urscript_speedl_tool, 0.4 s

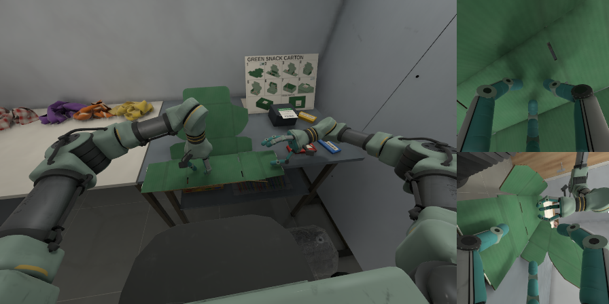R 163 435 425, -94 28 -20, -34 -71 61, 89, tips 0 -53 147, 45 26 146, -45 27 147. L -105 476 371, -1 100 0, -99 -1 -14, 39, tips 0 28 146, 24 -14 146, -24 -14 146. Base. Head -8 46. Camera 1302, 0 72 69, 100 0 0

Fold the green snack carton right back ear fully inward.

speedl(in_tool([-0.078, 0.060, 0.033, 0.07, 0.12, 0.33]), a=5) # right
rq_move(94) # right
set_thumb([0.000, 0.000, 0.000]) # right
set_index([0.000, 0.000, 0.000]) # right
set_middle([0.000, 0.000, 0.000]) # right
speedl(in_tool([0.000, -0.001, 0.026, 0.00, 0.00, 0.00]), a=5) # left
rq_move(177) # left
set_thumb([0.000, 0.012, 0.004]) # left
set_index([0.017, -0.009, 0.005]) # left
set_middle([-0.016, -0.009, 0.005]) # left
set_base([0.000, 0.000, 0.000])
set_head([0.00, 0.00])
